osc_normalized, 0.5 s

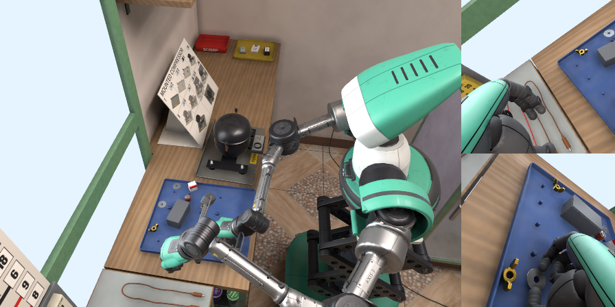R 501 191 802, -1 0 -100, 97 -26 -1, 13, tips 17 27 106, 17 65 107, 6 44 72, -10 40 65, -21 40 58. L 562 343 1002, -21 -12 -97, -98 9 20, 40, tips 15 -19 124, 24 -74 125, 7 -74 125, -10 -40 66, -21 -39 60. Base. Camera 394 747 1848, 9 -68 -73, -99 -14 0

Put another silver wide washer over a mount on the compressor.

[-0.133, -0.362, 0.446, 0.002, 0.007, -0.046, 1.00, 0.000, 0.010, 0.003, 0.005, -0.017, -0.005, 0.000, 0.001, -0.028, 0.001, -0.001, -0.026, 0.004, 0.007, -0.021, 0.000, 0.000, 0.000, 0.000, 0.000, 0.000, 0.18, 0.000, 0.000, 0.000, 0.000, 0.000, 0.000, 0.000, 0.000, 0.000, 0.000, 0.000, 0.000, 0.000, 0.000, 0.000, 0.000, 0.000, 0.000]
